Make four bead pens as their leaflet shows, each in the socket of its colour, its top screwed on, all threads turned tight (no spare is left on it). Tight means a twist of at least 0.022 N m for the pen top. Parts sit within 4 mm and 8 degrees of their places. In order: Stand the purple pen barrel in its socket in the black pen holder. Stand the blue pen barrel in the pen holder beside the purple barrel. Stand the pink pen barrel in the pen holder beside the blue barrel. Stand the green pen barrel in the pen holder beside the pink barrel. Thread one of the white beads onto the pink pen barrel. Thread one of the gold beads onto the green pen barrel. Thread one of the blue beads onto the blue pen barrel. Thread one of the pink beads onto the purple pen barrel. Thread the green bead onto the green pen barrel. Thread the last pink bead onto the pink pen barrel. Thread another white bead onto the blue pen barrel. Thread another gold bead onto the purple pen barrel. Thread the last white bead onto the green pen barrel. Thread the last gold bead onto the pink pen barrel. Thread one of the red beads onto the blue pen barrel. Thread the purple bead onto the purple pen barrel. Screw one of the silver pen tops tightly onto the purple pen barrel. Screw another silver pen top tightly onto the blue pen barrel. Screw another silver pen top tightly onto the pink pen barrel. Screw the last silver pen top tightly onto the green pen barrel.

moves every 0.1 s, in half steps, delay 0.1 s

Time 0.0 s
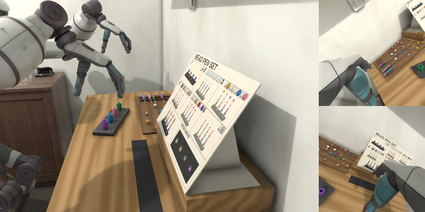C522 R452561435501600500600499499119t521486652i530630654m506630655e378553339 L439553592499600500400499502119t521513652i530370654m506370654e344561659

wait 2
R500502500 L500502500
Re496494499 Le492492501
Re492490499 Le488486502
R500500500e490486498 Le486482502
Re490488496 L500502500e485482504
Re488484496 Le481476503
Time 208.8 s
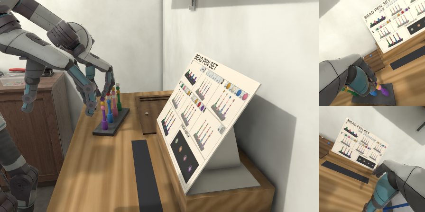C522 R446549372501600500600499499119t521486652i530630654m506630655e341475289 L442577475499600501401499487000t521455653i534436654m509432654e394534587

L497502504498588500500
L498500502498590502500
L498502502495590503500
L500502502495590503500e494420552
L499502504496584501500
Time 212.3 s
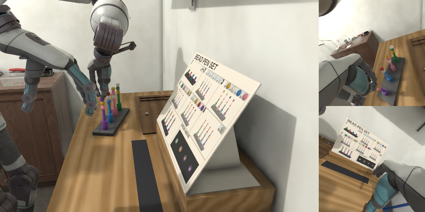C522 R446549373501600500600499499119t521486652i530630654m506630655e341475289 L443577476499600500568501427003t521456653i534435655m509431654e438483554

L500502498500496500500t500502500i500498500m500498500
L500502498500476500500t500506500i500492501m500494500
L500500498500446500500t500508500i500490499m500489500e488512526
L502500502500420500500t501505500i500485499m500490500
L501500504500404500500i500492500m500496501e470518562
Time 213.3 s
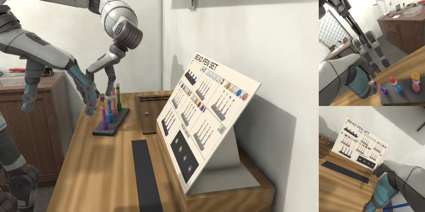C522 R446549373501600500600499499119t521486652i530630654m506630655e341475289 L443577476499600502593500536022t521463653i534421655m509420655e425489579

L499498504496396499500e430494594
L497498504496400499500
L497498504496404497500e437482573
L496502501496414499500
L498500500496426499500
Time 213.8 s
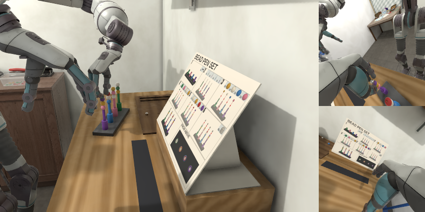C522 R446549373501600500600499499119t521486652i530630654m506630655e341475289 L443577477499600502530498595022t521463653i534421655m509420655e410486598

L498500500496434497500
L496500499498436498500e456522535
L494500499498438498500e446556532
L494500499498438498500
L498498502498436498500
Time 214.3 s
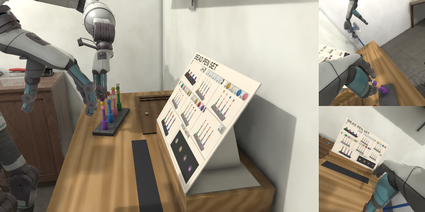C522 R446549373501600500600499499119t521486652i530630654m506630655e341475289 L442578477498600501471498596022t521463653i534421655m509420655e399493605

L498500500498432498500
L496502497500428498500
L499500496501424496500
L499500496501414496500
L498500498501404496500e519582448
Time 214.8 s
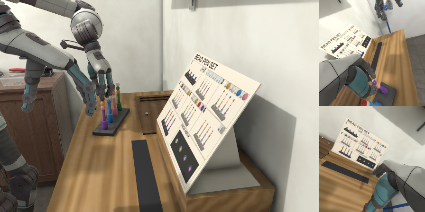C522 R446549373501600500600499499119t521486652i530630654m506630655e341475289 L442578477498600500419499559022t521463653i534421655m509420655e394508604

L499500496503398496500
L499500494503396496500e549582409
L499498494502406498500e552564403
L501498496504420499500
L498500498506452499500
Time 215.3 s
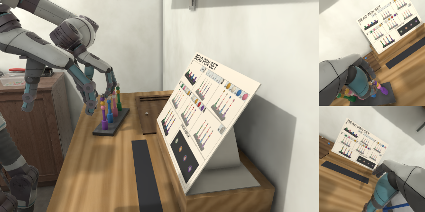C522 R446549373501600500600499499119t521486652i530630654m506630655e341475289 L442577476499600498403498476022t521463653i534421655m509421655e403527584

hold
hold
L500500500502500500500
hold
Lt500498500i500502500m500502500
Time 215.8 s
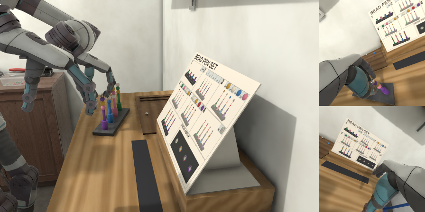C522 R446549373501600500600499499119t521486652i530630654m506630655e341475289 L441578476499600500407499463022t521463653i534421655m509421655e405529581

Lt500495500i500505500m500506500
L500500500500502500500t500495500i500505500
L500500500500504500500t500495500i500506500m500506500
Lt500495500i500506500m500506500
L500500502500502500500t500495500i500506500m500506500
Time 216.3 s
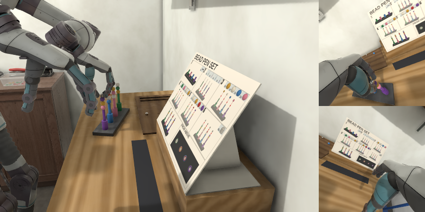C522 R446549373501600500600499499119t521486652i530630654m506630655e341475289 L442578476499600500407499464009t522457653i534428655m509428655e405529581

L500500502500508500500t500495500i500506500m500506500
L500500500500534500500t500498499i499502499m500502499e490466537
L500502500500562500500t500493497i499503498m500503497
L499502504498586500500t501488496i499504498m500504497e465424588
L499502506498598502500t501488496i499505498
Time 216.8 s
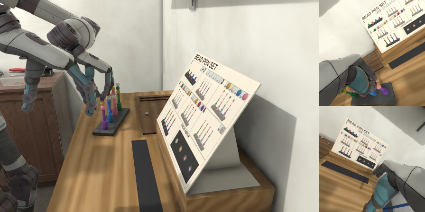C522 R446549372501600500600499499119t521486652i530630654m506630655e341475289 L442578476499600501400500495002t522454653i534431655m509432654e401519592

L499498506498602502500i498506498m500505498e460414585
L501498504496600501500
L502498502496590501500
L504498503495580503500e500428526
L504498501495576503500
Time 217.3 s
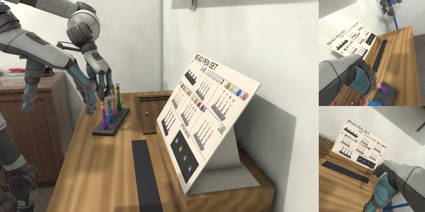C522 R446549373501600500600499499119t521486652i530630654m506630655e341475289 L441578477500600502431499572001t522453653i533431655m509432654e396499606

L504498501496570501500
L504500501498564502500
L504500501500560502500e537446482
L504498501499560504500
L502498498499560504500e539472472
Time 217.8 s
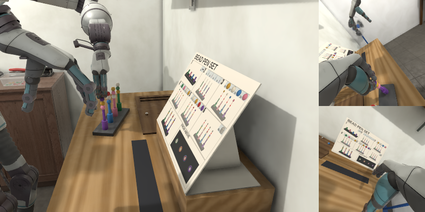C522 R446549373501600500600499499119t521486652i530630654m506630655e341475289 L442578477501600501484499599001t522453653i533431655m509432654e404486603

L502500498500562502500e537486470
L502500498500566502500
L502498498500576502500e544512453
L500502498502588502500
L503500496502596502500e563514425
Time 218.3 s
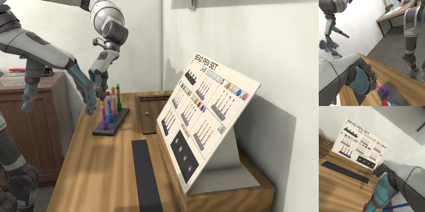C522 R446549373501600500600499499119t521486652i530630654m506630655e341475289 L443578477501600499544500590000t522453653i533431655m509433654e414486593

L503500494502602502500
L503500494502604502500t499490497i499507497e570500406
L499502496504604501500
L499500496504604501500e561488403
L499500496504606501500
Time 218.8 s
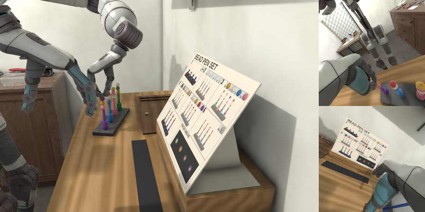C522 R446549373500600500600500499119t521486652i530630654m506630655e341475289 L443578477500600498598500520000t522453653i534432654m509433654e430487572

L501498496504606499500e548480409
L499502496504604499500
L499500496504594499500e532476430
L496500497504580499500
L498498500504548499500
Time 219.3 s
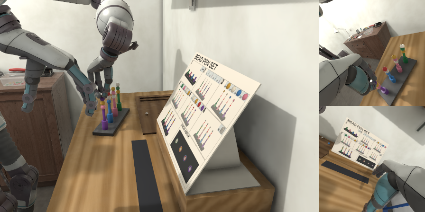C522 R446549373501600500600499499119t521486652i530630654m506630655e341475289 L443578476499600499577500436000t522453653i534432654m509433654e438482554

hold
L500500500502504500500
hold
L500500500
Lt499492498i499504499m500502499
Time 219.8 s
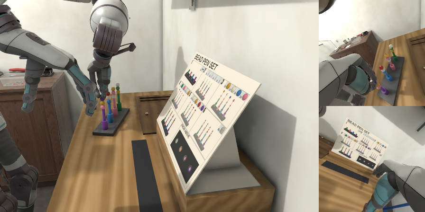C522 R446549373501600500600499499119t521486652i530630654m506630655e341475289 L443578476499600500567500425000t522453653i534432654m509433654e439482552

L500500500500498500500t500497500i500502500m500501500
Lt500501500i500500499m500499500
L500500500500496500500i500500499
Lt500501499i499499499
L500500500500498500500m500499500
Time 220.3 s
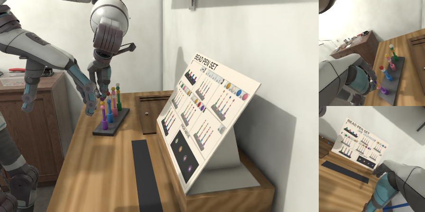C522 R446549373501600500600499499119t521486652i530630654m506630655e341475289 L443578476499600500568500427003t522455653i535430654m509432654e439482553

L500500500500492500500t500503500i500497500m500496500
L500500502500466500500t500507500i500493500m500490500
L502500502500438500500t500507500i500491500m500487500e486512534
L503500505500414500500i499492500m500489500
L501500504500402500500i499498501m500497501e469516566
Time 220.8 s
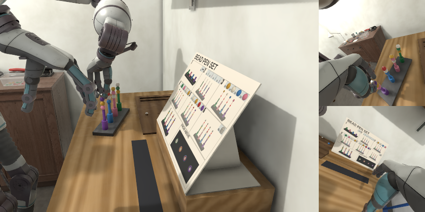C522 R446549372501600500600499499119t521486652i530630654m506630655e341475289 L443578476500600500587500451020t522461653i534421654m509421654e436485559

L501502504498396500500m500502501
L502498502498396500500i500502500e453512588
L499500504498396502500
L499500504496396499500e440506595
L499500504496394499500
